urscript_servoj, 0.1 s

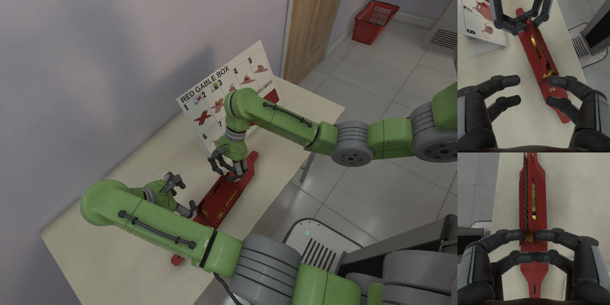R joints -18 -4 47 70 73 -127 72, 487 49 133, 0 47 -88, 100 -1 0, 14, tips 18 -20 129, 18 10 123, -18 7 122, -18 -6 121. L joints 13 -4 87 20 84 -143 25, 522 192 193, -6 -46 -89, -90 40 -15, 39, tips 19 28 130, 18 -28 131, -18 -28 131, -18 28 131. Torso joints 752. Base. Camera 241 263 791, 37 -37 -85, -81 -57 -10
servoj([-0.3072, -0.0745, 0.8189, 1.2235, 1.2658, -2.2245, 1.2514]) # right
rq_move(226) # right
set_thumb([0.018, -0.020, 0.129]) # right
set_index([0.018, 0.010, 0.123]) # right
set_middle([-0.018, 0.007, 0.122]) # right
set_ring([-0.018, -0.006, 0.121]) # right
servoj([0.2354, -0.0628, 1.5098, 0.3440, 1.4632, -2.4974, 0.4307]) # left
rq_move(176) # left
set_thumb([0.019, 0.028, 0.130]) # left
set_index([0.018, -0.028, 0.131]) # left
set_middle([-0.018, -0.028, 0.131]) # left
set_ring([-0.018, 0.028, 0.131]) # left
set_torso([0.752])
set_base([0.000, 0.000, 0.0000])

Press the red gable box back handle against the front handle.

servoj([-0.3071, -0.0787, 0.8277, 1.2169, 1.2629, -2.2207, 1.2483]) # right
rq_move(255) # right
set_thumb([0.018, -0.011, 0.126]) # right
set_index([0.018, 0.003, 0.126]) # right
set_middle([-0.018, 0.001, 0.123]) # right
set_ring([-0.018, -0.002, 0.124]) # right
servoj([0.2539, -0.1663, 1.5562, 0.4246, 1.4956, -2.4043, 0.4648]) # left
set_thumb([0.019, 0.029, 0.131]) # left
set_index([0.018, -0.027, 0.131]) # left
set_middle([-0.018, -0.029, 0.131]) # left
set_torso([0.751])
